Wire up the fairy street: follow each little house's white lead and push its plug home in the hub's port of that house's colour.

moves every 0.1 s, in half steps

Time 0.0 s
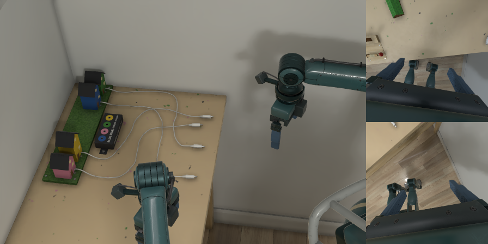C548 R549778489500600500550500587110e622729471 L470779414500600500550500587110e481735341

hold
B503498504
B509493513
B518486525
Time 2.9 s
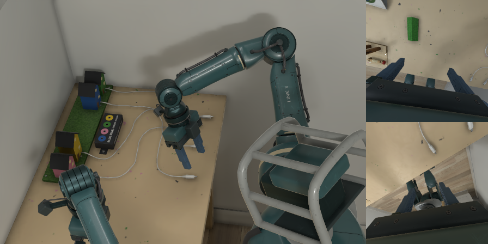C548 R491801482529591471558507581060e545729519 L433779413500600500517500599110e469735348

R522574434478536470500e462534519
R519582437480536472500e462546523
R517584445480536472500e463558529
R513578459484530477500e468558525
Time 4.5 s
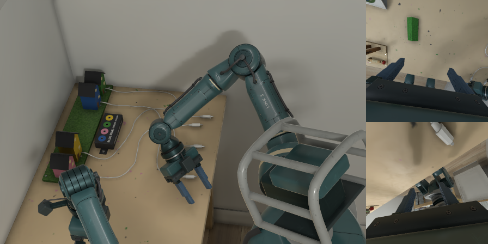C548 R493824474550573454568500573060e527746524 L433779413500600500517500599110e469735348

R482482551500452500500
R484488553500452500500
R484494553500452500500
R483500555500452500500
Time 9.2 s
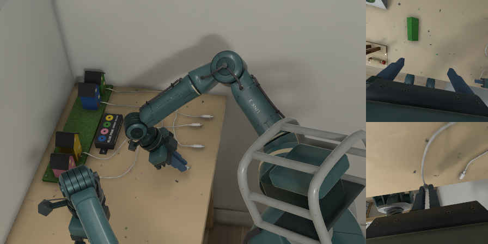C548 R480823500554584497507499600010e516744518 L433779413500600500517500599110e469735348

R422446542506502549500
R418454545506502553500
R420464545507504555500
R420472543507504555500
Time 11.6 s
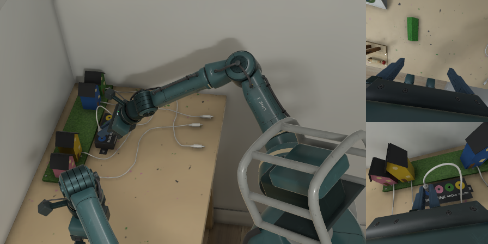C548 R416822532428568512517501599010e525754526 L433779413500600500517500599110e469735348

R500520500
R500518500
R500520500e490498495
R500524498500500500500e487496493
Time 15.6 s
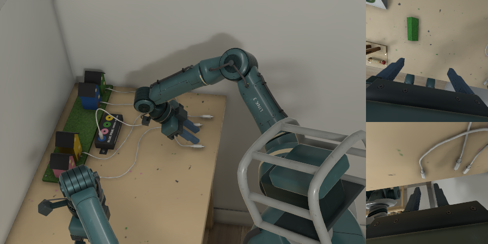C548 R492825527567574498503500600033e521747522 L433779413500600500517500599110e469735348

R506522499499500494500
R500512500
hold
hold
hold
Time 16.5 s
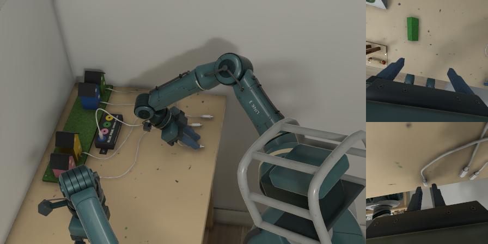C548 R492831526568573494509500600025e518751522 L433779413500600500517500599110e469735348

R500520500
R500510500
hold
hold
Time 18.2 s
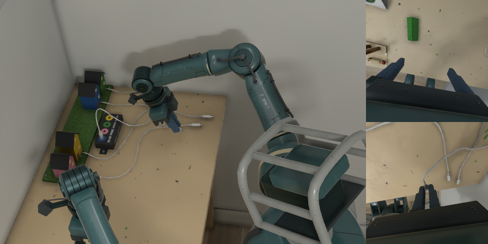C548 R474816531533594497512499599011e527745523 L433779413500600500517500599110e469735348

R414466525508502553500
R415474527507502555500
R416480525509502555500
R418484525510502553500
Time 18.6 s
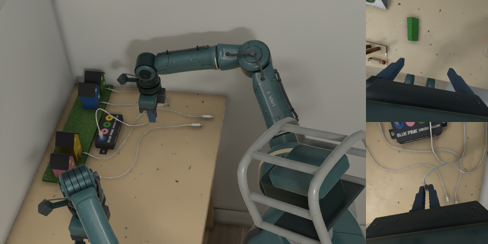C548 R456811536494600503515498599010e532745525 L433779413500600500517500599110e469735348

R418490525510502553500
R416496525508502553500
R414500525507502555500
R409510527509502555500
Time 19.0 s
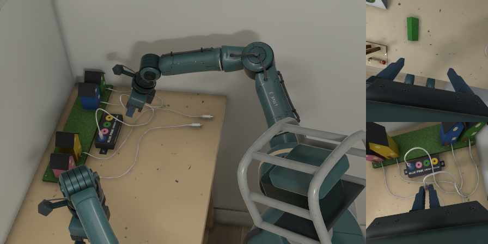C548 R437810542456589509517499598010e535749528 L433779413500600500517500599110e469735348

R409518527510502553500
R420528523508500547500
R434538519507500539500
R457540512504500524500
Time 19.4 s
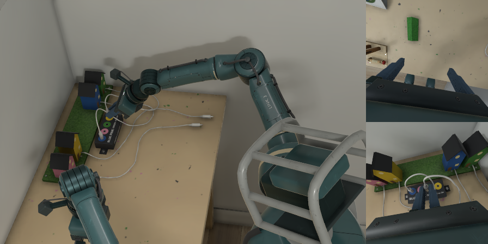C548 R421816546431571513518500598010e531754528 L433779413500600500517500599110e469735348

R477534506501500512500
R492522501
R498512500
hold
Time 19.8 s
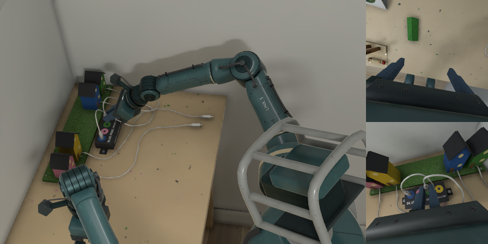C548 R419820547428568513519500598010e528757528 L433779413500600500517500599110e469735348

hold
hold
R500510500
R500520502
R500524504
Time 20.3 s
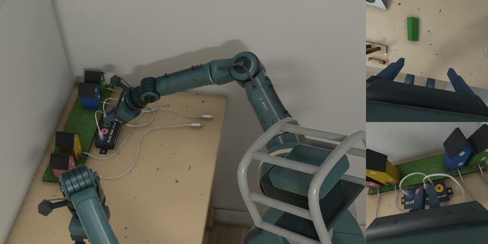C548 R419822547428569513519500598010e527757528 L433779413500600500517500599110e469735348

R500520502502500502500
R500518500
R502524498
R502530498
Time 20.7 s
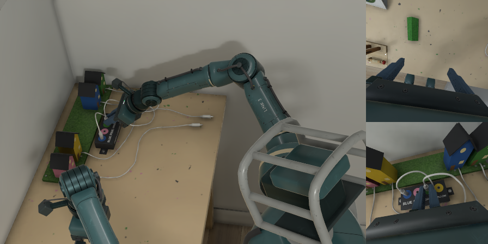C548 R419824547427567514519500598010e526758528 L433779413500600500517500599110e469735348

R502536498498500496500
R502534498
R502526498
R502514498
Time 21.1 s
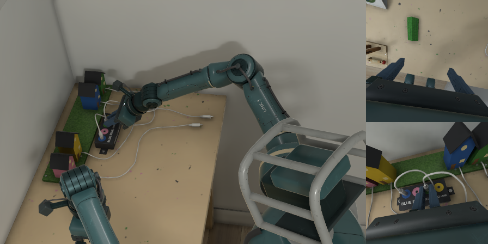C548 R419826547426566514519500598010e526759528 L433779413500600500517500599110e469735348

R502504498
R502500498
hold
R502498498
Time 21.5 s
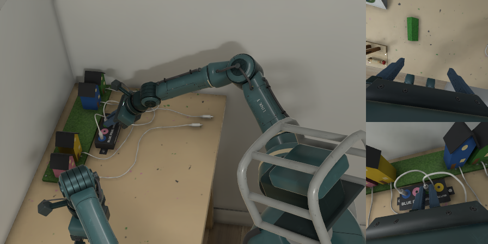C548 R419826547428568514519500598010e526759528 L433779413500600500517500599110e469735348

hold
hold
R502498498500500500510
hold
hold
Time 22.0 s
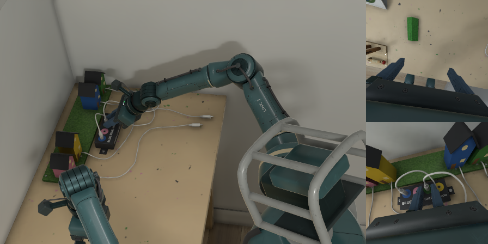C548 R419825547428568514519500598020e526758528 L433779413500600500517500599110e469735348

R502502500
R508494499498500498500
R522482498498500496500
R541468495499500486500e534478505
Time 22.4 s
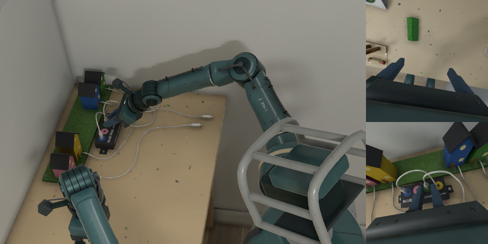C548 R421824547429569513519500598020e529758529 L433779413500600500517500599110e469735348

R559456493496498472500e538472503
R573450492495496459500
R585452491494494449500
R591460494495496445513
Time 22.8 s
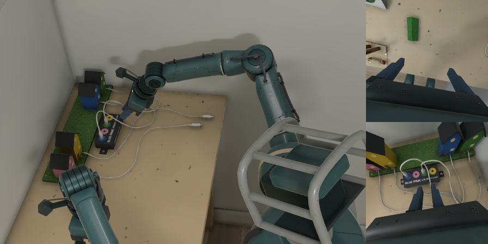C548 R436814545450586510516497599020e536751529 L433779413500600500517500599110e469735348

R591468498495496445500
R590478500493496443500
R588488501493494443500
R586496503495494445500
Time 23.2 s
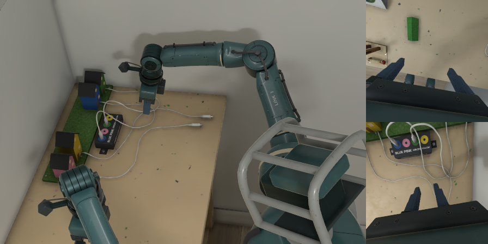C548 R455809546487599505510496599033e535746526 L433779413500600500517500599110e469735348

R586504505495496445500
R584510505495496443500
R582518507495494443500
R582528509495494445500
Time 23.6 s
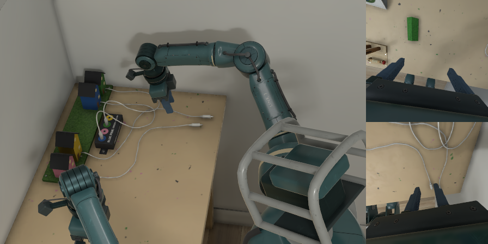C548 R474811547527596502505496600033e529745524 L433779413500600500517500599110e469735348

R580540509495496445500
R572550508496496450500
R556554507496496455500
R538550505497496466500
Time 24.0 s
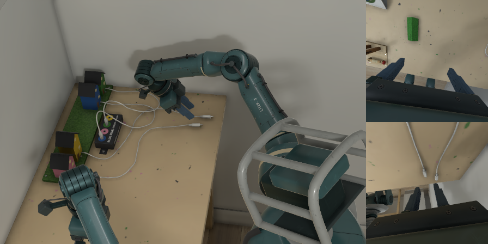C548 R489821549561580500501499600033e521750523 L433779413500600500517500599110e469735348

R520540504498498480500
R508526503
R502514500500500498500
hold
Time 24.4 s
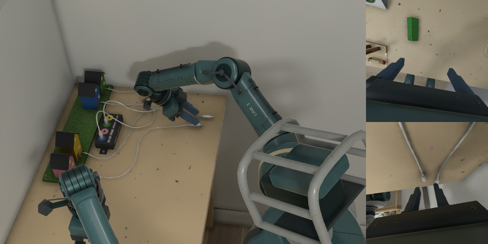C548 R492827550568573500500500600033e516755522 L433779413500600500517500599110e469735348

R500502500
hold
hold
hold
R496512498500504500492
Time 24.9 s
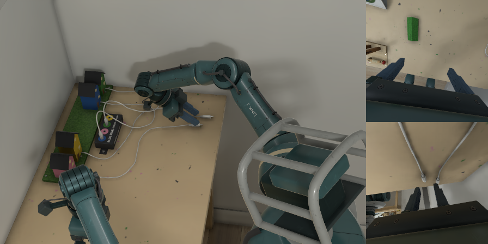C548 R492828550568573500500500600033e516755522 L433779413500600500517500599110e469735348

R494526496500506500500
R496532498500506500500
R498528498
R498518500500502500500
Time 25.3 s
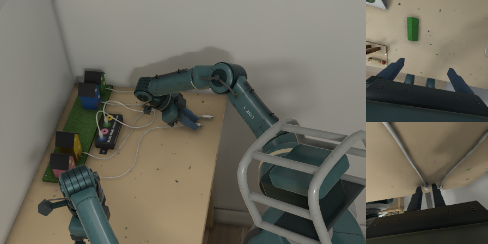C548 R491834549568573497504500600025e514758522 L433779413500600500517500599110e469735348

hold
R500502500
hold
R500502500500500500475
hold
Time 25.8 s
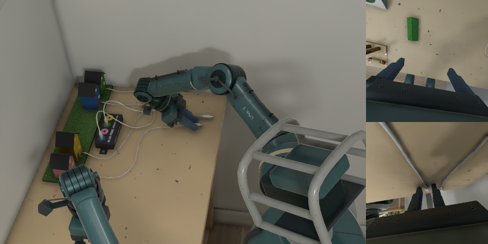C548 R491834549568573497504500600020e513759522 L433779413500600500517500599110e469735348

hold
hold
hold
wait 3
R498486502501500506500
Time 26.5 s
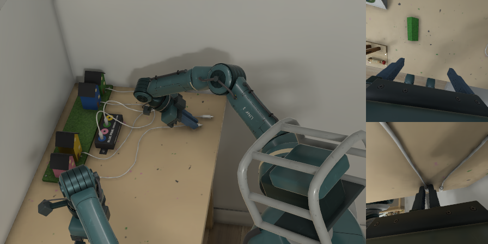C548 R491834549568573497504500600011e513759522 L433779413500600500517500599110e469735348

R492466501501500512500
R472446496502502524500
R450436494503504534500
R428436492506504543500
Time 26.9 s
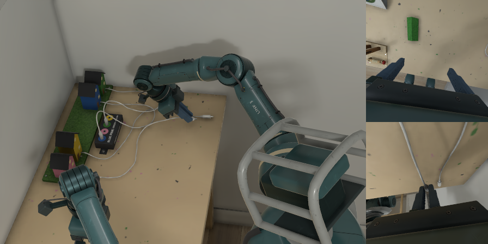C548 R485824548554584498505499600011e520752523 L433779413500600500517500599110e469735348

R414444491506504551500
R410456491506504553500
R412466491505504555500
R415474489508502553500
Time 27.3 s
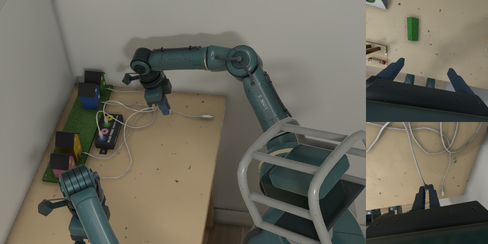C548 R466814546519598501509497600010e526747524 L433779413500600500517500599110e469735348

R414478491507502555500e530490506
R414484491505504555500
R414488491505504555500
R414494491508504553500
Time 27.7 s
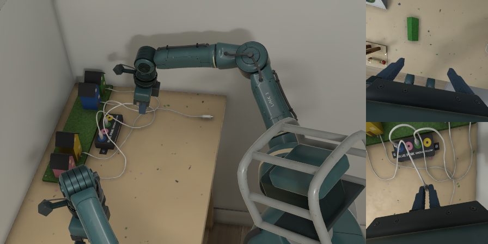C548 R447810544479598506513497599010e531746525 L433779413500600500517500599110e469735348

R413498489507504555500
R409508488507504555500
R408518490508502553500
R416528491506502547500
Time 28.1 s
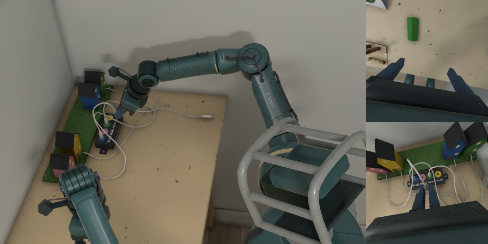C548 R428811541443581512517498598010e531749527 L433779413500600500517500599110e469735348

R433536490505502539500
R458538493504500524500
R480534496501500512500
R492524499
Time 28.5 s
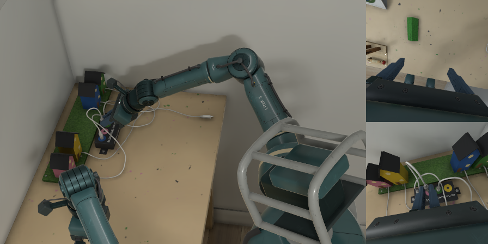C548 R418818540428568514519500598010e526752526 L433779413500600500517500599110e469735348

R498512500
hold
hold
R500502500
hold
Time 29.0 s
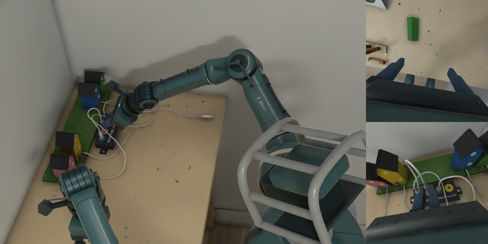C548 R417820539428568514519500598010e525752526 L433779413500600500517500599110e469735348

R500502500
R500510502
R500520502
R500522502
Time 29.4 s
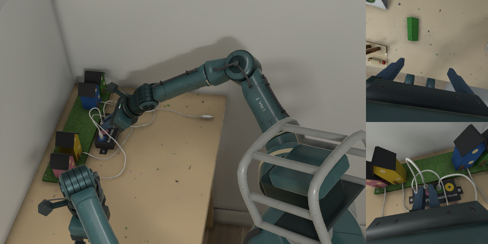C548 R417822540428568514519500598010e524753526 L433779413500600500517500599110e469735348

R500520502
R500518500
R500524500
R500530500
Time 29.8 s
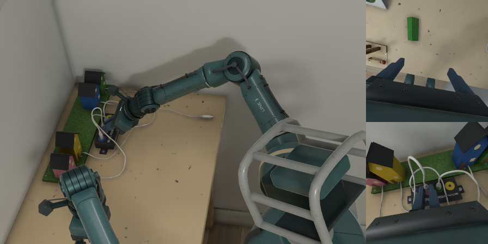C548 R417825540427567514519500598010e523753525 L433779413500600500517500599110e469735348

R500536500
R500534500
R500524500
R502514500
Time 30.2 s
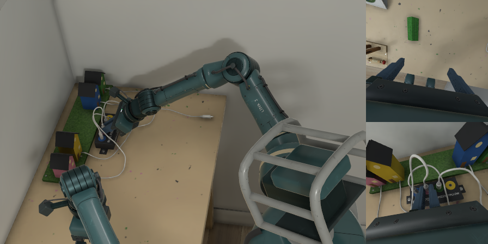C548 R417826540427567514519500598010e522754525 L433779413500600500517500599110e469735348

R502504500
R500500500500500496500
R500498500
hold
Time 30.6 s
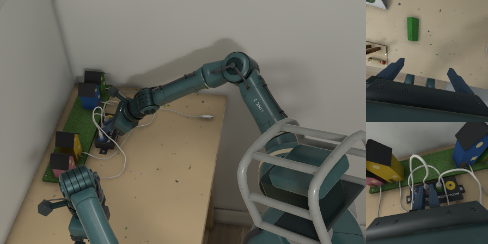C548 R417826540428568514519500598010e523754525 L433779413500600500517500599110e469735348

hold
hold
R500498500500500500510
hold
hold
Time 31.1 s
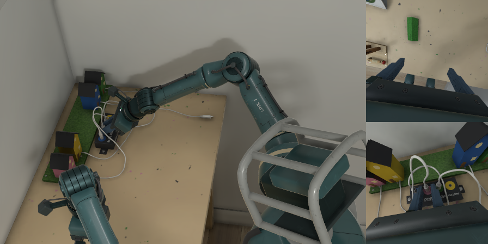C548 R417825540428568514519500598020e523754525 L433779413500600500517500599110e469735348

hold
R504498500
R514488497
R528476496500500496500
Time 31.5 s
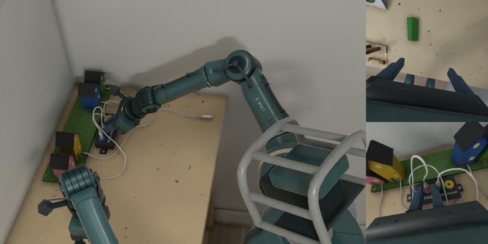C548 R419824540428568514519500598020e524753526 L433779413500600500517500599110e469735348

R546464498497500484500
R564456497496498472500
R580452499495496459500
R594456504494496451513
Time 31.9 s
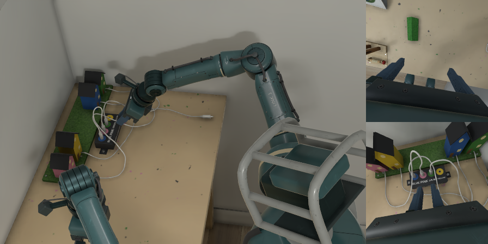C548 R434814540446583511517497599021e535750528 L433779413500600500517500599110e469735348

R598464508492496449500
R597474514492496449500
R595482518494498447500
R591488520494498447500
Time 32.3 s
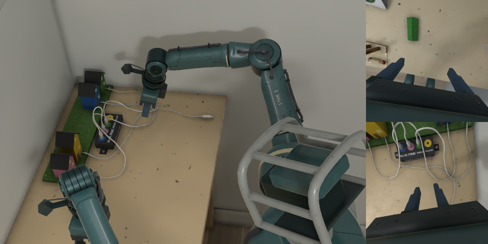C548 R455809543480598507513496599033e539746528 L433779413500600500517500599110e469735348

R591496522494496447500
R588502525494496447500
R586508527494496449500
R586514527494496449500
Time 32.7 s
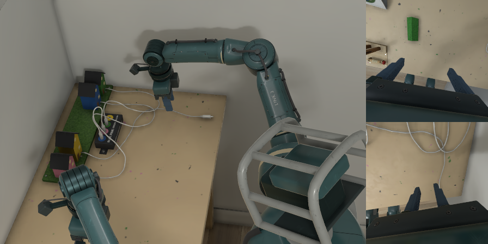C548 R473810549516599502508496600033e536744526 L433779413500600500517500599110e469735348

R588520527494498447500
R586526529494498447500
R582536531494496449500
R578546531496496452500
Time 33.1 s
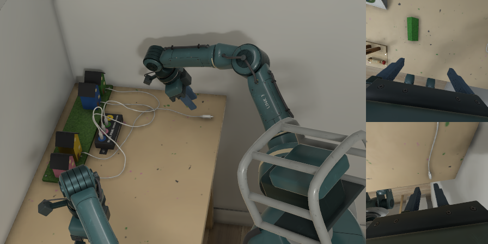C548 R492816555552586499504498600033e529747525 L433779413500600500517500599110e469735348

R562548525495496459500
R545546518497498470500
R525538510500498482500
R512530505501498492500
